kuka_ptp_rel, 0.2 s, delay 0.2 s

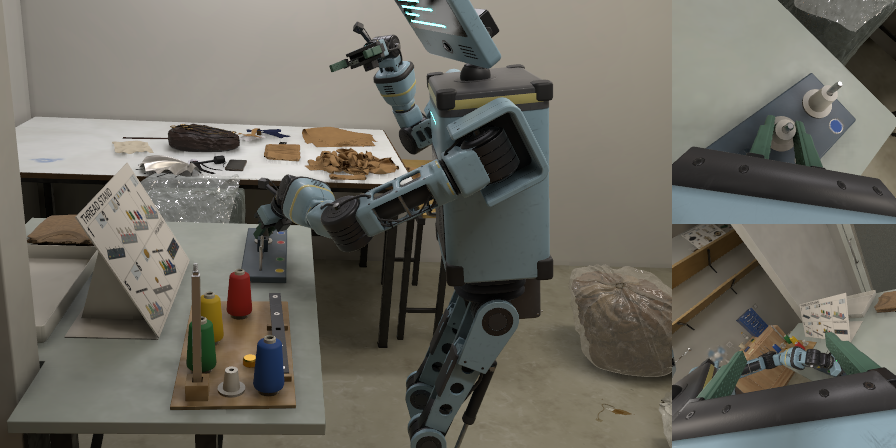R joints 34 59 31 125 -58 73 13, 324 -306 510, 48 87 -13, 77 -49 -41, 110. L joints 66 2 -76 73 -143 54 28, 535 -131 47, 46 -45 -76, -70 -72 0, 26. Torso joints 512. Base. Camera 268 1682 724, 3 -94 -33, -100 -5 5

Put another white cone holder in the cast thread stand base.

R: PTP_REL {A1 -0.03, A2 -0.01, A3 0.06, A4 0.04, A5 0.01, A6 0.02, A7 0.03}
L: PTP_REL {A1 -0.02, A2 0.07, A3 0.00, A4 0.15, A5 -0.04, A6 0.06, A7 0.06}
L: GRIP(44.2)
